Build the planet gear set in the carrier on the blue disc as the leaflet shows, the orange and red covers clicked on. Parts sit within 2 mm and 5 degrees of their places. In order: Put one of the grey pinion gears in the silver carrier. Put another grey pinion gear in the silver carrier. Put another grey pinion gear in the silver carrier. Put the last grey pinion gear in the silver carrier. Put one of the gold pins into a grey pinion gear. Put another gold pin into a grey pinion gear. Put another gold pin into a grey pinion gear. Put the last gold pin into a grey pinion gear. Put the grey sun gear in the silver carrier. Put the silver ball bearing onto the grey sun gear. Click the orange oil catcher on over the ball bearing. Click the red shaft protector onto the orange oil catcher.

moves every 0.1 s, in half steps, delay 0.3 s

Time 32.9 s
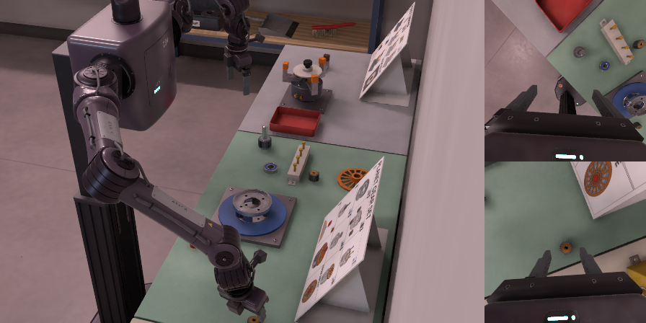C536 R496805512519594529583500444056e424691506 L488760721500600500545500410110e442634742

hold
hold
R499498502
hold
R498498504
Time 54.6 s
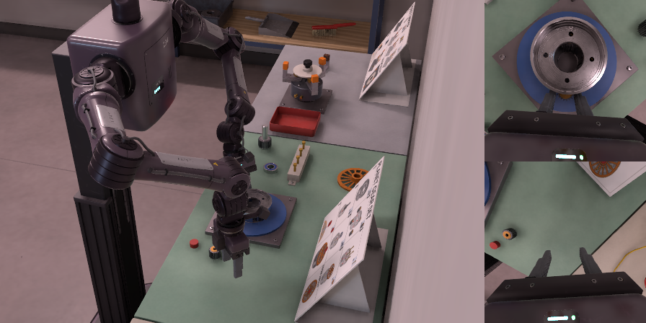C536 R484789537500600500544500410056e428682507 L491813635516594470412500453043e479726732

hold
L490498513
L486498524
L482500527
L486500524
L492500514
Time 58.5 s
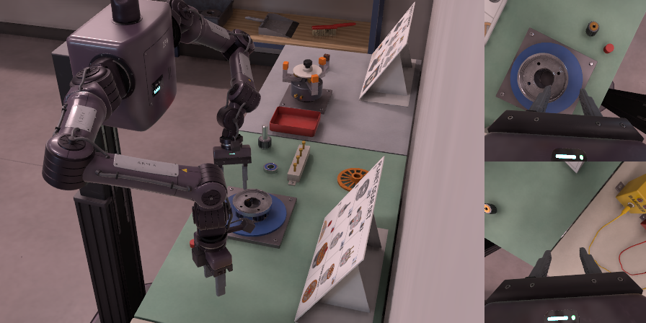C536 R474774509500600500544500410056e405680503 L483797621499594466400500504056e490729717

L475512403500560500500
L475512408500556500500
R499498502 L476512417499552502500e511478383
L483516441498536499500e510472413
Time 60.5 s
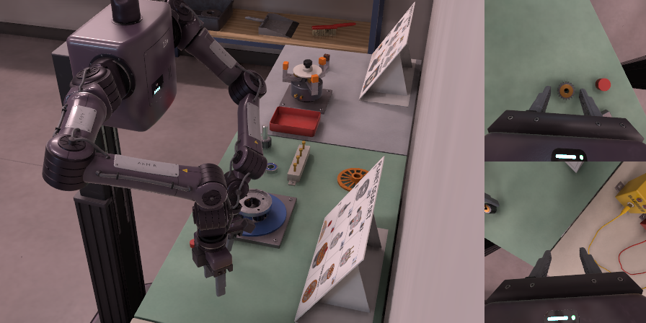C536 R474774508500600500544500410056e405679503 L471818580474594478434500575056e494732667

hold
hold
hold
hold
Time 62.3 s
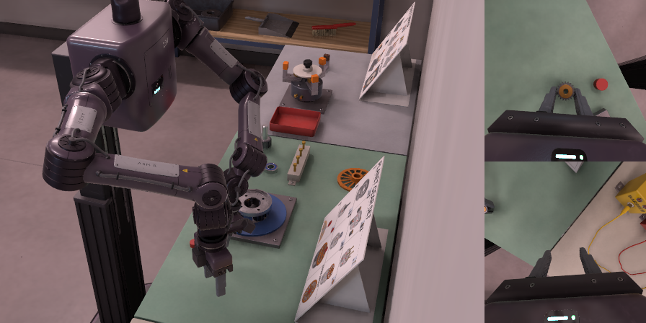C536 R474774508500600500544500410056e405679503 L471812580474594478434500575034e497729668

L553480565500508500500e531468551
L564482576500508500500e531462560
L569482580500506500500
L569480580500508500500e523460561
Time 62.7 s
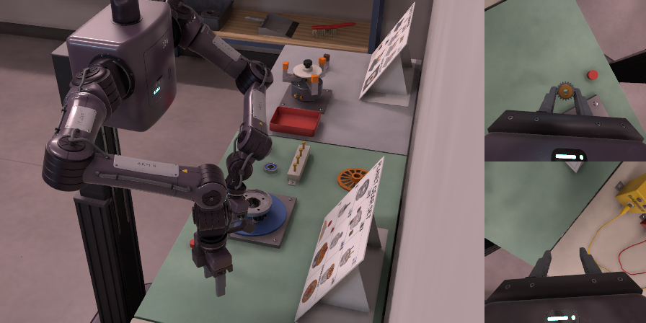C536 R474774508500600500544500410056e405679503 L477803587474594479437500578034e502724677

L569480580500508500500e523452555
L567480579500508500500e517452553
L569482580500508500500e516444550
L569482580500508500500e518434542
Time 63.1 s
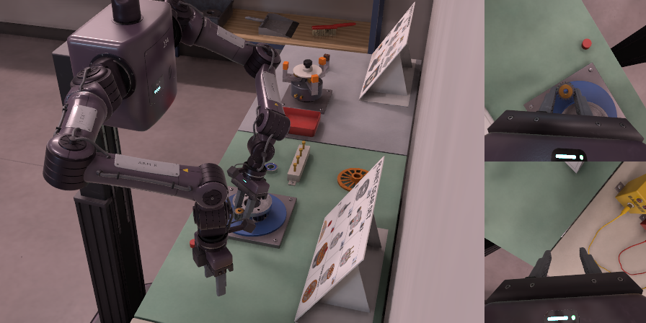C536 R474774509500600500544500410056e405679503 L493799605473594480442500581034e508715692

L567482579500508500500e511444537
L563484573500508500500e506452528
L549502559502506501500e504470512
L535526542500506500500e507478494
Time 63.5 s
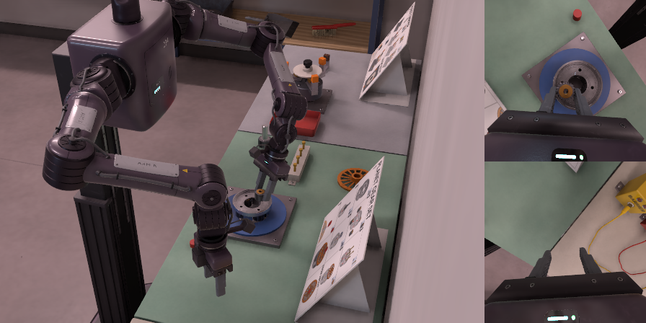C536 R474774508500600500544500410056e405680503 L508795622472594482447500585034e510703703

L514554523500506500500e511482472
L503568508500504500500e511494457
L496564500e505510461
L494546500e503516471
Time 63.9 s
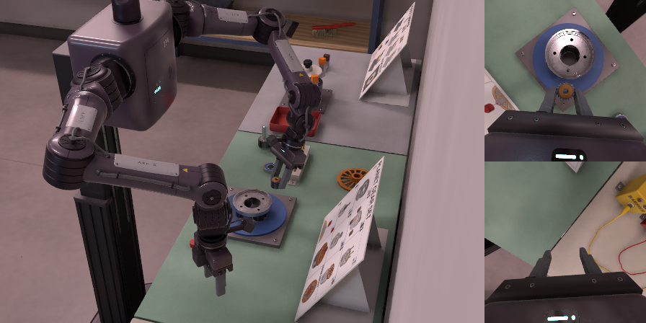C536 R474774509500600500544500410056e405679503 L518798633470594483451500587034e512697703

L496524500e501510483
hold
hold
L497498503500502500500
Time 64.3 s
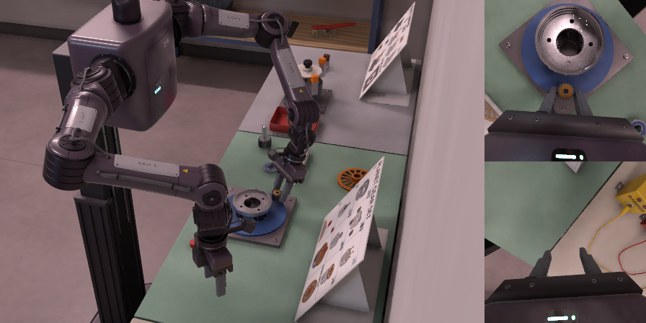C536 R474775508500600500544500410056e405679503 L518811633469594484453499588034e512699697

hold
hold
L492504499
L486508497
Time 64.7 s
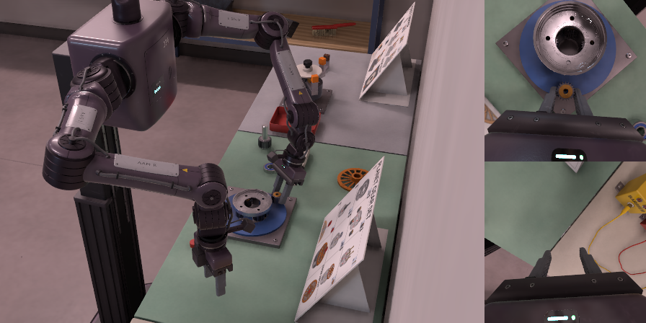C536 R474774509500600500544500410056e405679503 L518811633470594484453500588034e513699697

L481504494
L478500491
L476498490
L478500491500500500510
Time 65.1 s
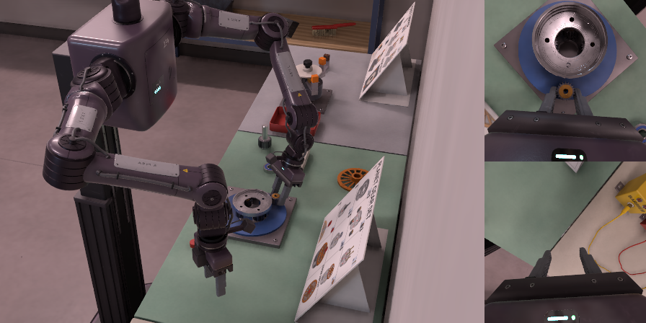C536 R474774509500600500544500410056e405679503 L515813631470594484453500588034e512700696

L486500497500500500508
hold
hold
L499498502
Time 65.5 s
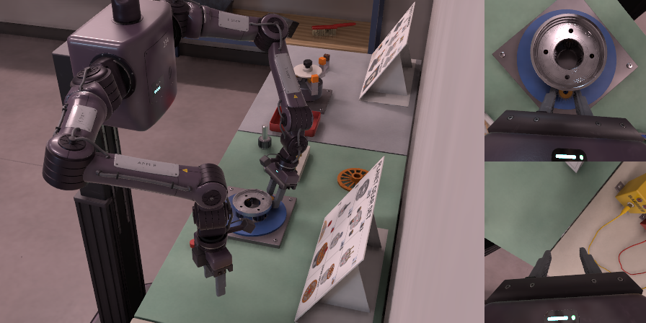C536 R474774508500600500544500410056e405679503 L512813629470594484453500588034e512700696

hold
hold
hold
L511498509
L522500515
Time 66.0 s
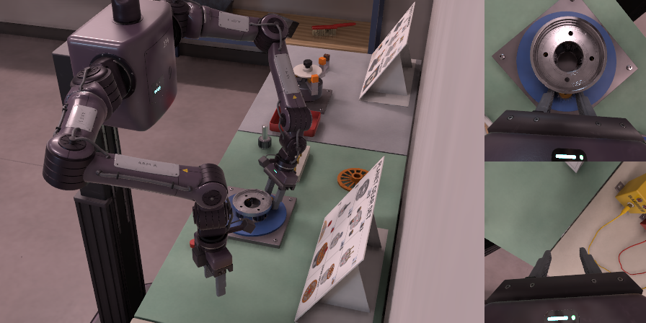C536 R474774508500600500544500410056e405679503 L511813629470594484453500588042e512700696

L525500517
L524500516
L513498512
hold
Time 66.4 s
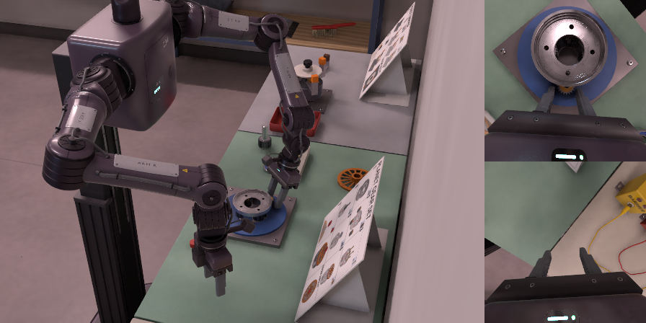C536 R474774509500600500544500410056e405679503 L516813631470594484453500588042e512700696

hold
L499500502498500499460
L499500502498500499460
L498500504500500500460
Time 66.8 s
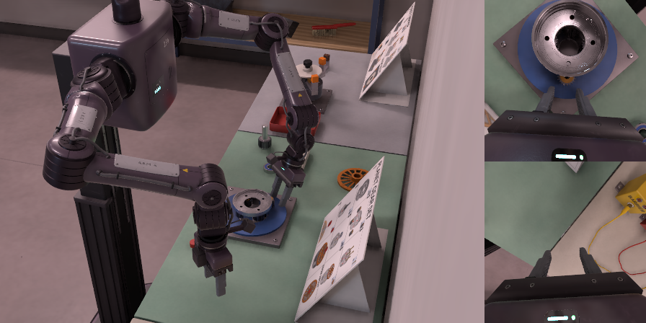C536 R474774508500600500544500410056e405679503 L517813632470594484453500588042e512699696

L497498503500500500464
hold
L499498502
L497498501
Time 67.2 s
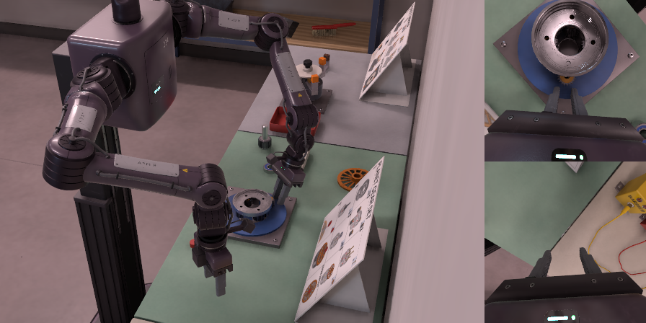C536 R474774509500600500544500410056e405679503 L517813632470594484453500588008e512700696

L488500497
L480500492
L476498490
L478498491
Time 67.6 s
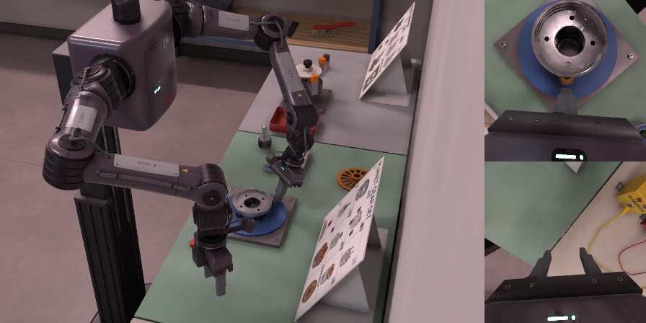C536 R474774508500600500544500410056e405679503 L516813632470594484453500588000e512700696

L484498496
hold
hold
hold
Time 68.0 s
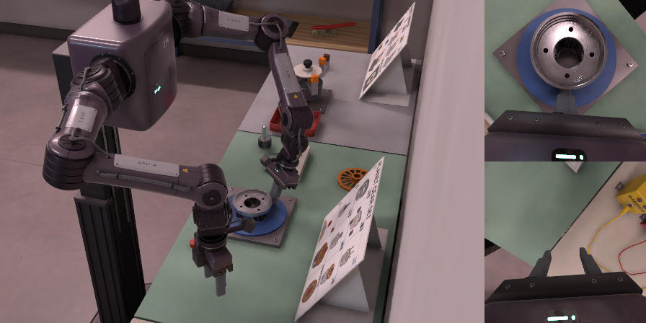C536 R474774508500600500544500410056e405679503 L512813630470594484453500588000e512700696

L510484508
L519466512
L520450515501498498500
L520442521501494498528
L523454540505484493500
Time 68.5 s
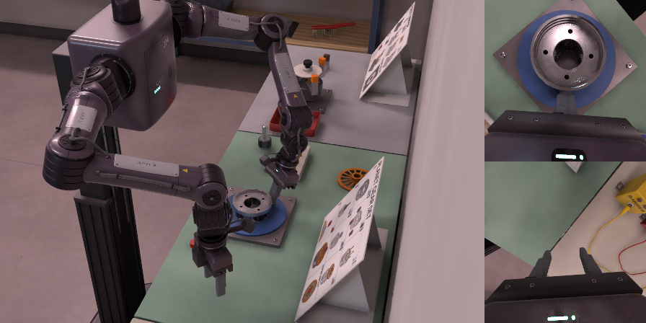C536 R474774508500600500544500410056e405679503 L514810630470594484453500588000e513698698

L526474558509470489500
L531486577512458486500
L536488592516450483500
L538490598518446483500
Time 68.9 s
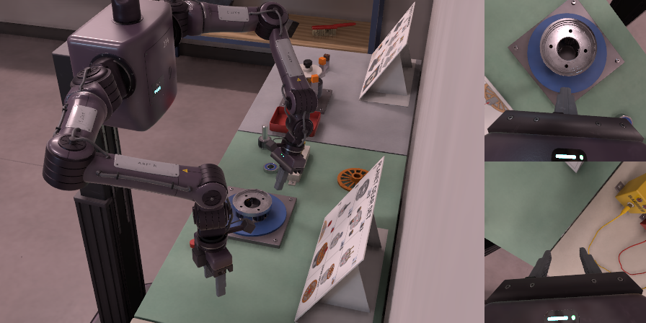C536 R474774508500600500544500410056e405679503 L519800637475595484445500584000e511692708

L538490598519446486500
L532490591520452489500
L528494579517458490500
L520506556511472494500
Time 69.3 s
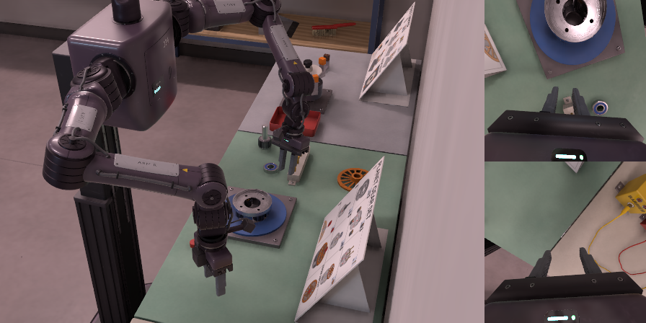C536 R474774509500600500544500410056e405679503 L527798656492599489418500557028e505689722

L512516535507486499500
L504512517
L500504504501500498500
L497500501
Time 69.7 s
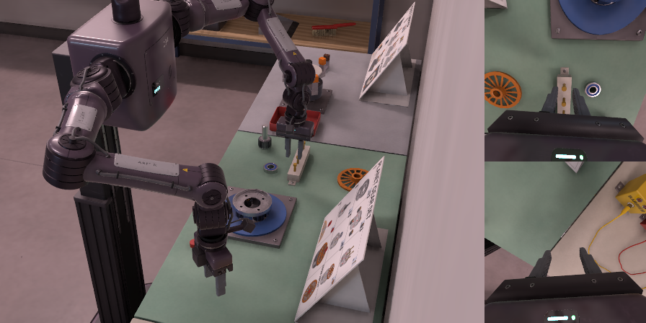C536 R474774509500600500544500410056e405679503 L533798671500600499406500533028e502689727

hold
hold
hold
hold
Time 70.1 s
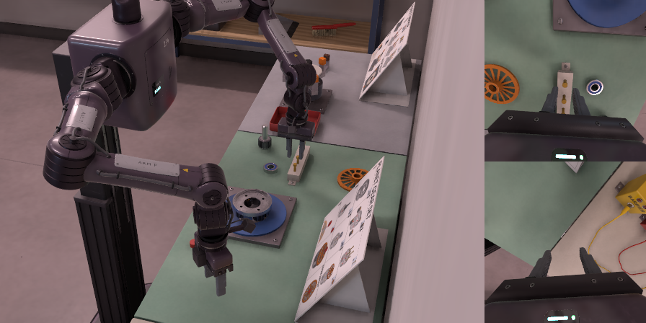C536 R474774509500600500544500410056e405679503 L533799672500600500405500532028e502689727

L498500499
hold
hold
hold
L500514500
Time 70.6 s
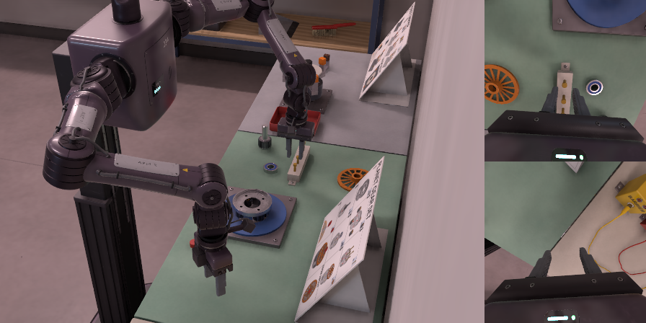C536 R474774509500600500544500410056e405679503 L533799672500600500405500532028e502689727

L501530498
L501534498
L500528500e514508477
Re508496501 L499516502e508502486
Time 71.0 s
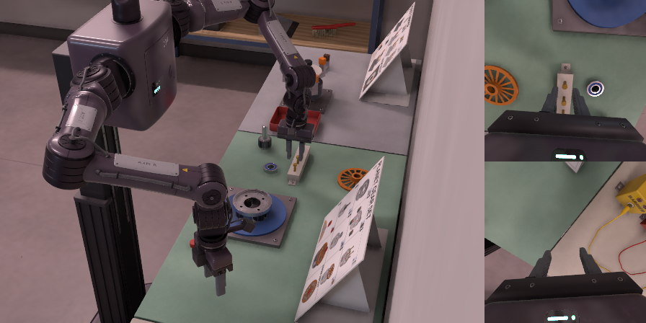C536 R474774509500600500544500410056e405679503 L534803672500600500405500532028e503691725

hold
hold
L497498501500500500478
hold
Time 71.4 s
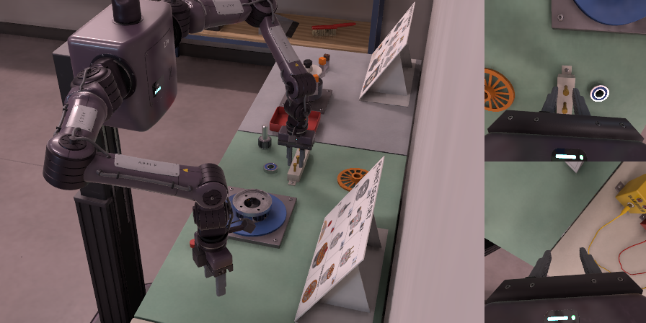C536 R474774509500600500544500410056e405679503 L534807671500600500405500532028e504692723

hold
hold
hold
hold
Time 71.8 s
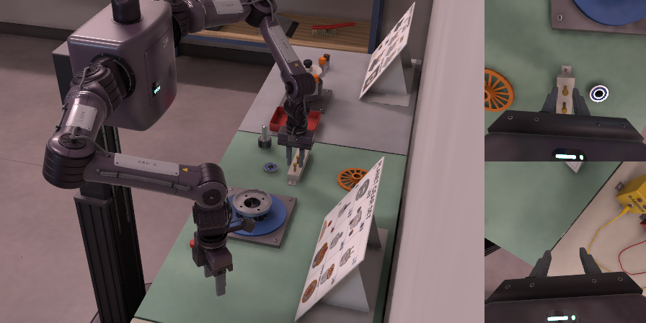C536 R474774509500600500544500410056e405679503 L534807671500600500405500532021e504692723

hold
hold
L499478502
L497456501
L495440496500502500500
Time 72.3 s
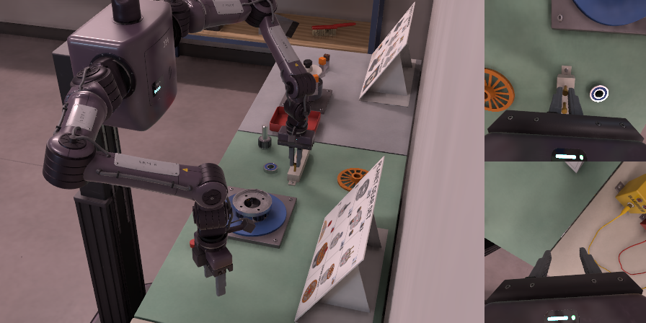C536 R474774509500600500544500410056e405679503 L534806671500600500405500532011e504692723

L489432489500506500500
L477444467500516500500
L463464444500526500500
L451474424502532501500
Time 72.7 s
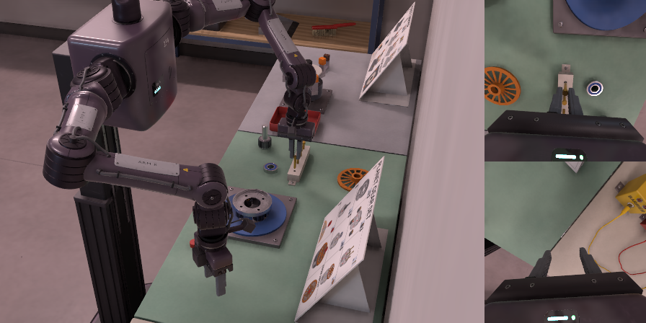C536 R474774509500600500544500410056e405679503 L532793669501600500406501535011e503687726

L446478415502536501500
L445478413500538500500
L445478413497538501500e531488430
L446478415499536502500e527492424
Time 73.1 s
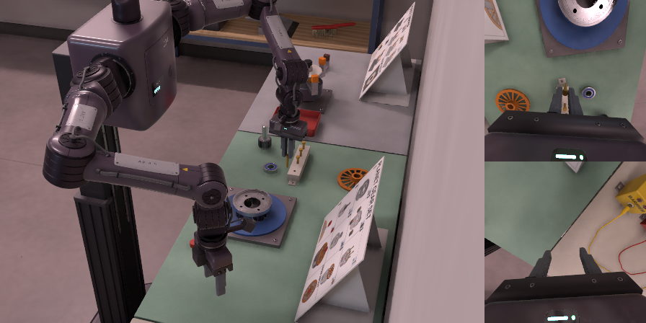C536 R474774509500600500544500410056e405679503 L523788655500600501416500555011e507685718

L446480420500536500500e524496421
L452482428500532500500
L461490443500528500500
L476512464498524499500
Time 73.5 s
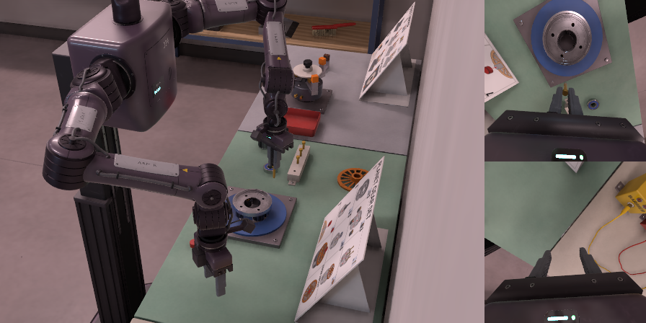C536 R474774509500600500544500410056e405679503 L512784635500600500435500576011e513683702

L489534485497520501500
L496544498499512502500
L497540503500506500500
L498524504
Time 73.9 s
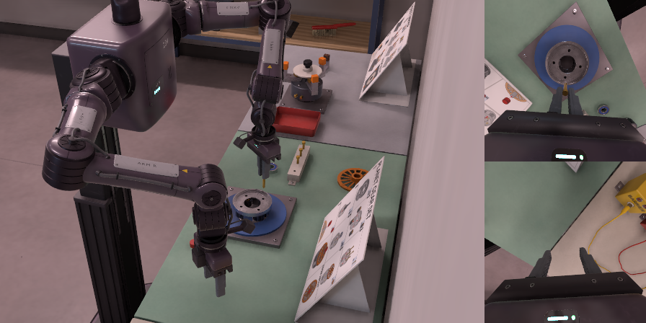C536 R474774508500600500544500410056e405679503 L506788626500600500452500588011e515685692

hold
hold
hold
hold
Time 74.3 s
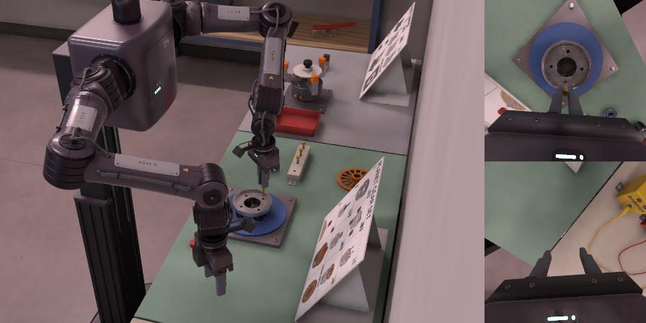C536 R474774509500600500544500410056e405679503 L506792626500600500453500588011e515688691

hold
hold
L500498504
hold
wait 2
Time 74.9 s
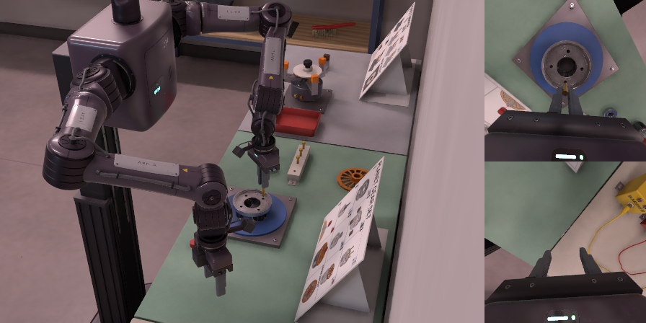C536 R474774509500600500544500410056e405679503 L506792626500600500453500588011e515688691

L497506501
L497514501
L497516501
L497516501
L498520504
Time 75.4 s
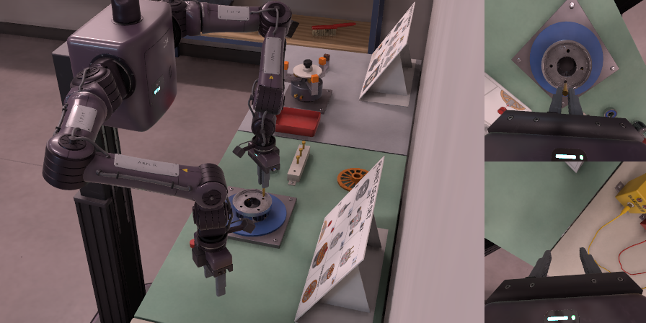C536 R474774509500600500544500410056e405679503 L506793626500600500453500588011e515689691

L500524504
L499528502
L499532502
L499528502
